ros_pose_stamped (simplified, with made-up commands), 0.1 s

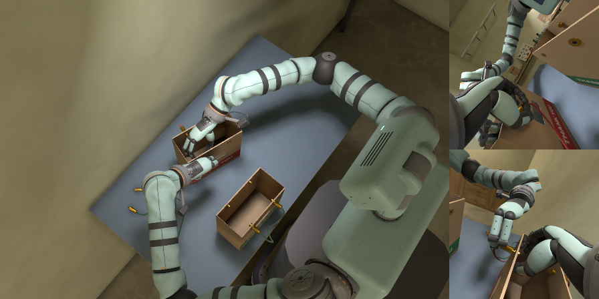R 508 68 173, -22 33 -92, 44 87 21, 32, tips 13 17 104, 18 61 105, 3 62 105. L 467 84 161, 7 -41 -91, 31 87 -37, 0, tips 15 -31 92, 17 -43 92, 6 -36 62. Base. Camera 172 406 1310, 23 -31 -92, -80 -60 0
right_pose: {position: {x: 0.5076, y: 0.0682, z: 0.1733}, orientation: {x: -0.207, y: -0.957, z: -0.141, w: 0.145}}
right_gripper: {position: 0.0317}
right_thumb: {thumb_x: 0.0125, thumb_y: 0.0171, thumb_z: 0.1045}
right_index: {index_x: 0.0181, index_y: 0.0610, index_z: 0.1048}
right_middle: {middle_x: 0.0033, middle_y: 0.0617, middle_z: 0.1050}
left_pose: {position: {x: 0.4666, y: 0.0841, z: 0.1612}, orientation: {x: 0.148, y: 0.965, z: -0.204, w: 0.067}}
left_gripper: {position: 0.0000}
left_thumb: {thumb_x: 0.0150, thumb_y: -0.0310, thumb_z: 0.0916}
left_index: {index_x: 0.0166, index_y: -0.0434, index_z: 0.0925}
left_middle: {middle_x: 0.0055, middle_y: -0.0363, middle_z: 0.0625}
base: {forward: 0.0000, left: 0.0000, turn_left: 0.000}

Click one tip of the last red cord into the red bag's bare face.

right_pose: {position: {x: 0.5067, y: 0.0686, z: 0.1730}, orientation: {x: -0.208, y: -0.957, z: -0.142, w: 0.145}}
right_gripper: {position: 0.0318}
right_thumb: {thumb_x: 0.0127, thumb_y: 0.0172, thumb_z: 0.1045}
right_index: {index_x: 0.0181, index_y: 0.0615, index_z: 0.1053}
right_middle: {middle_x: 0.0034, middle_y: 0.0613, middle_z: 0.1050}
left_pose: {position: {x: 0.4694, y: 0.0826, z: 0.1611}, orientation: {x: 0.148, y: 0.965, z: -0.204, w: 0.067}}
left_thumb: {thumb_x: 0.0155, thumb_y: -0.0364, thumb_z: 0.0881}
left_index: {index_x: 0.0171, index_y: -0.0379, index_z: 0.0890}
left_middle: {middle_x: 0.0055, middle_y: -0.0364, middle_z: 0.0615}
